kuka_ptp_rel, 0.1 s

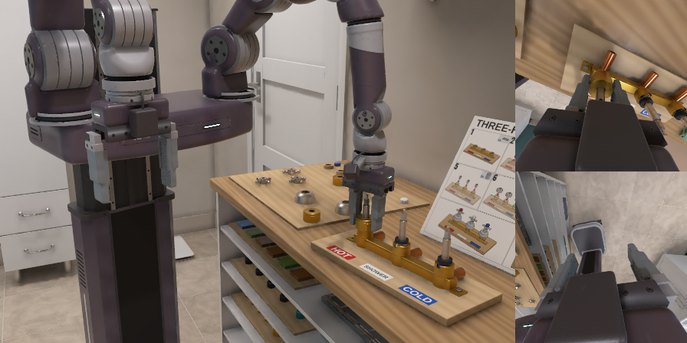R joints 3 6 25 118 0 31 -3, 358 -206 260, 0 0 -100, 0 -100 0, 94. L joints 20 38 34 100 0 8 76, 374 302 74, 0 0 -100, 99 10 0, 42. Torso joints 847. Base. Camera 1013 -526 491, -74 61 -29, 64 77 -1

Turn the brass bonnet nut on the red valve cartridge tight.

L: PTP_REL {A1 0.05, A2 0.13, A3 -0.16, A4 -0.06, A5 0.51, A6 0.27, A7 -12.25}
L: GRIP(31.5)
